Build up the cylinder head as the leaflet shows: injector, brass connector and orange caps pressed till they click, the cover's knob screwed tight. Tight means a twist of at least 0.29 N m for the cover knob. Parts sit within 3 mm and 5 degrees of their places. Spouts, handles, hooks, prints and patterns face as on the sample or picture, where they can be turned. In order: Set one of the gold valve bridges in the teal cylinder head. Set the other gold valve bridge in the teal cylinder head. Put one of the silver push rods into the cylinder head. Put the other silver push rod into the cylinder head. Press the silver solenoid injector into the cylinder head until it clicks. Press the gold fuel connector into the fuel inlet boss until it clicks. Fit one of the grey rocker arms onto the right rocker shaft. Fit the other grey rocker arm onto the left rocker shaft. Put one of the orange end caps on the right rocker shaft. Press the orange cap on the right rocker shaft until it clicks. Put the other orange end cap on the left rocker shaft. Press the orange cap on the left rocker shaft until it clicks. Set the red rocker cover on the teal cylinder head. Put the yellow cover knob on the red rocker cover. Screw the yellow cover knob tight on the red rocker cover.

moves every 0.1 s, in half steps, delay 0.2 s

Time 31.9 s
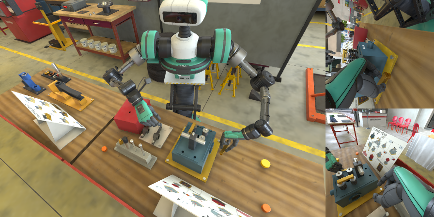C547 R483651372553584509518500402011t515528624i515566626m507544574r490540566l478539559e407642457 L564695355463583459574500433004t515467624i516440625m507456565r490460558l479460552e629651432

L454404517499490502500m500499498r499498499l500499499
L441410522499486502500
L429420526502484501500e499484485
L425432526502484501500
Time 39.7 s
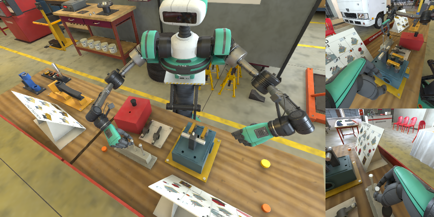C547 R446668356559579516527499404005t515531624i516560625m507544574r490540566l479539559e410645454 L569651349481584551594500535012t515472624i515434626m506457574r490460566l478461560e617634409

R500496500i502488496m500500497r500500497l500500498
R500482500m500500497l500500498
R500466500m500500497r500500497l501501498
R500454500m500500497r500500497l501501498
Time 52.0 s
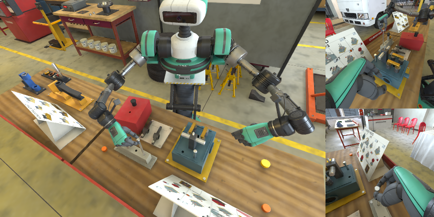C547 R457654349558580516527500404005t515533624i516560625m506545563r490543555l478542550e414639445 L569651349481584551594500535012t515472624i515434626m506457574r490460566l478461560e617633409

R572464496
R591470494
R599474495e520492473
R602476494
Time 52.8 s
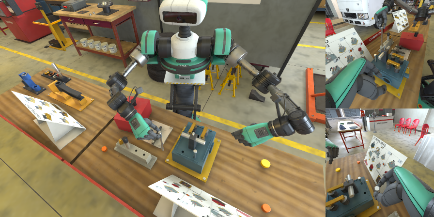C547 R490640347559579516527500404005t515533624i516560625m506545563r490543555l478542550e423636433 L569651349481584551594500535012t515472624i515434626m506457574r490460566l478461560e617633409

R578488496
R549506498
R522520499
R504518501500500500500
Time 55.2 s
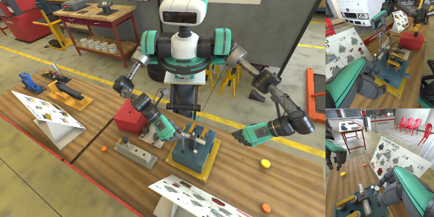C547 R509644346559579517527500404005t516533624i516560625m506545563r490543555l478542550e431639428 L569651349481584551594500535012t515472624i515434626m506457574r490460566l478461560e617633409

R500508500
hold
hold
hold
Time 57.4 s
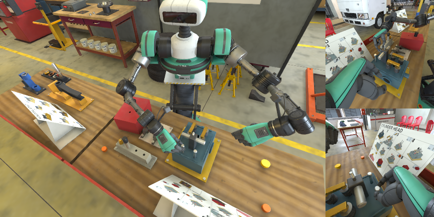C547 R509668346560579517527500404006t514532624i515561625m506545563r490543555l478542550e431648433 L569651349481584551594500535012t515472624i515434626m506457574r490460566l478461560e617633409

Rt500498500i500502500
Ri500502500
hold
Rt500499500i499502500m500500502r500498504l500498503
Rt501498500m500499507l500499503
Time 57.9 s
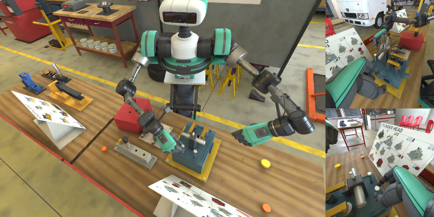C547 R509668346559579517527500404009t514530624i516564625m506545563r490543555l478542550e431648433 L569651349481584551594500535012t515472624i515434626m506457574r490460566l478461560e617633409

Rm500500506r500498507l501498506
Rm500500503r500500504l501499503
Rm500499504r500500503l501498504
Rm500499504r500500502l501499503
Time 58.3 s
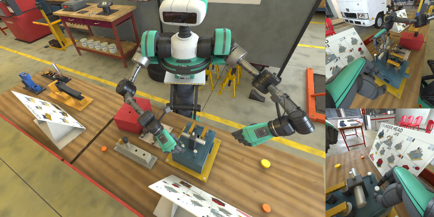C547 R509668346560579517527500404011t515529624i515565626m506544569r490541562l478540556e431648433 L569651349481584551594500535012t515472624i515434626m506457574r490460566l478461560e617633409

R500488500t500494501i500506500m500499504r500500502
R500470500t500488501i500511500r500500502l500500502
R492458487500502500500t500484500i500516500m500501502r500500502
R478458460500506500500t500487500
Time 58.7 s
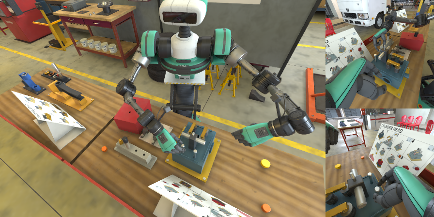C547 R509666346560579517527500404018t515524625i515570626m507543573r490541564l479539558e431647433 L569651349481584551594500535012t515472624i515434626m506457574r490460566l478461560e617633409

R461468435500510500500r500499501
R448482418500512500500
R432494429500516500500
R411498458499520502500
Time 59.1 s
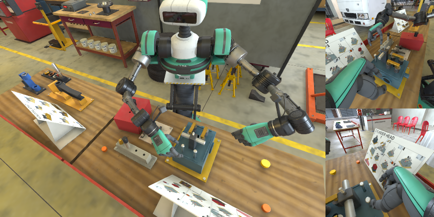C547 R502659333560578514521501402037t515511625i515582626m507544574r490540566l479539559e435642427 L569651349481584551594500535012t515472624i515434626m506457574r490460566l478461560e617633409

R395498492497522501500e450494529
R392496523498520499500
R395496546500518500500
R402498556500518500500
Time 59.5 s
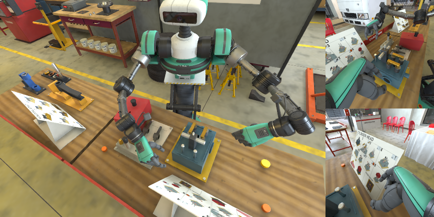C547 R482658329562579504507500400037t515511625i515582625m507544574r490540566l479539559e427640432 L569651349481584551594500535012t515472624i515434626m506457574r490460566l478461560e617633409

R407496560500516500500
R409496565500516500500
R408496567500516500500
R408496567502514501500
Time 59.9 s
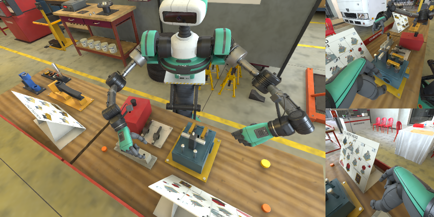C547 R463658340562579497495500400037t515511625i515582625m507544574r490540566l479539559e416642444 L569651349481584551594500535012t515472624i515434626m506457574r490460566l478461560e617633409

R408496567502514501500
R411496566500514500500e453462590
R416504564500514500500
R427514557500512500500
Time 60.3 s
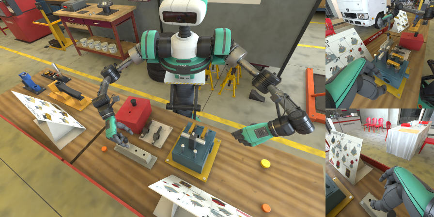C547 R441658355560579489482500402037t515511625i515582625m507544574r490540566l479539559e401636468 L569651349481584551594500535012t515472624i515434626m506457574r490460566l478461560e617633409

R452524540500510500500
R481532519
R501530504
hold
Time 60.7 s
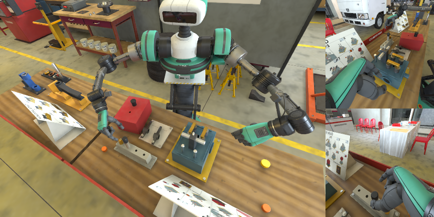C547 R430662364559579484475499403037t515511625i515582625m507544574r490540566l479539559e397630480 L569651349481584551594500535012t515472624i515434626m506457574r490460566l478461560e617633409

R503504499
hold
hold
R507524498t500506500i500495500
R515550495502500501500t500512500i500489500
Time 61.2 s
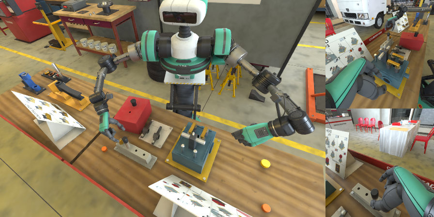C547 R431665364560579484475500403037t515511625i515582625m507544574r490540566l479539559e397631480 L569651349481584551594500535012t515472624i515434626m506457574r490460566l478461560e617633409

R517550495t500512500i500488500
R511534498t500511500i500487500
R506516500t500510500i501488500
Rt500510500i500494500
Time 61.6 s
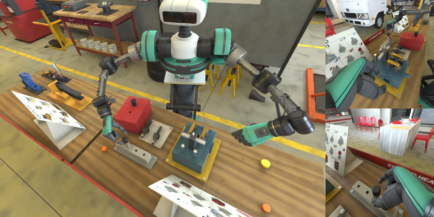C547 R434673363559579485475501403021t515521625i515572626m507544574r490540566l479539559e399635478 L569651349481584551594500535012t515472624i515434626m506457574r490460566l478461560e617633409

Rt500504500i500498500
Rt501506498i501491497
Rt502518494i504477492m500500497r500500498l500501498
Rt503528488i506468486r500500497l501500497
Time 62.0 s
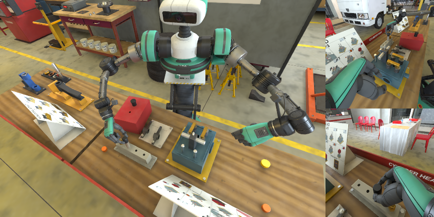C547 R434674363559579485475500403012t515528625i515566626m507544574r490540566l479539559e399635478 L569651349481584551594500535012t515472624i515434626m506457574r490460566l478461560e617633409

Rt504531487i506468486m500500497l501501497
Rt504533486i506468485m500500497r500500497l501501497
Ri506467484m500500497r500500497
Rm500500497l500500498
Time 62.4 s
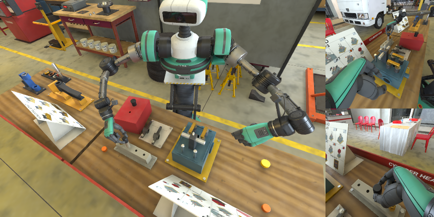C547 R434674363559579485475501403010t515528624i515563625m507544571r490540563l479539556e399635478 L569651349481584551594500535012t515472624i515434626m506457574r490460566l478461560e617633409

R500496500t504531487i506468485m500500497r500500497l500500498
Rt504530488i505469486m500500497l500500498
Rt503528489i504471487m500500497r500501497l500501498
hold
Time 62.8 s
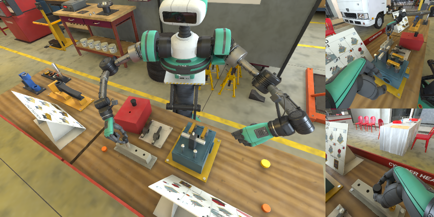C547 R434674363559579485475501403010t515529624i516563625m507544567r490540560l479540554e399635478 L569651349481584551594500535012t515472624i515434626m506457574r490460566l478461560e617633409

Rt504526490i505472488m500500497r500501498l500501498
Ri504473488
R500488500t504525491i504473489m500501498r499501499l500501499
R500472500i505474489
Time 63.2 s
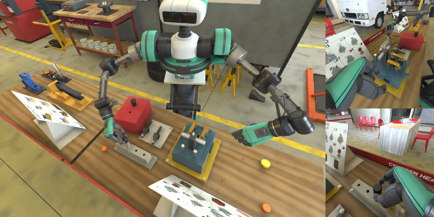C547 R434674363559579485475501403010t514529624i516563625m507544565r490541557l478541552e399635478 L569651349481584551594500535012t515472624i515434626m506457574r490460566l478461560e617633409

R500458500
R500450500t504526490r500502499
R499450502
R500448500t504527490i505473488
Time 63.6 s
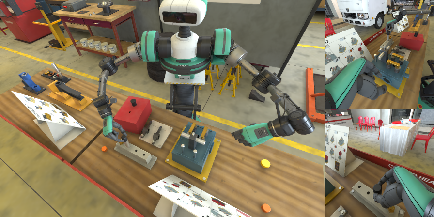C547 R434668363559579485475500403011t515528624i515563625m507545563r490542556l478542551e398633478 L569651349481584551594500535012t515472624i515434626m506457574r490460566l478461560e617633409

R500444500t504528489i505471487
R500436500
R500426500t504529489i504470487
R502410501
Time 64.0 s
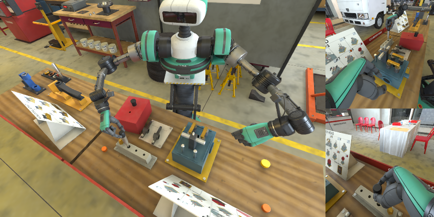C547 R434657363559579485475501403011t515529624i517563625m507545563r490543556l478542551e398630477 L569651349481584551594500535012t515472624i515434626m506457574r490460566l478461560e617633409

R502396501
R500392500e500482475
R511394500499500497500t506528489i504472487e503482467
R529398502t506527490i504473488e506486460
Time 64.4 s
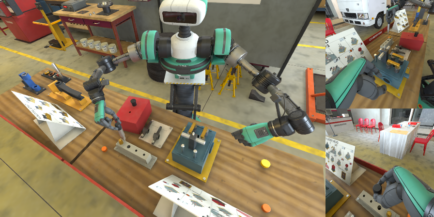C547 R434638363559579485475500403011t514529624i516563626m507545563r490543556l478542551e398627473 L569651349481584551594500535012t515472624i515434626m506457574r490460566l478461560e617633409

R554418502e509490457
R582446503
R600472506
R606490506
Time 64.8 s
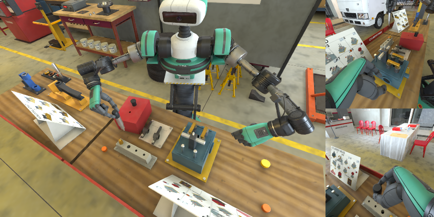C547 R440620363560579485475500403011t516528624i515563625m507545563r490543556l478542551e399625466 L569651349481584551594500535012t515472624i515434626m506457574r490460566l478461560e617633409

R608496506
R608498506
R608500506
R608500506
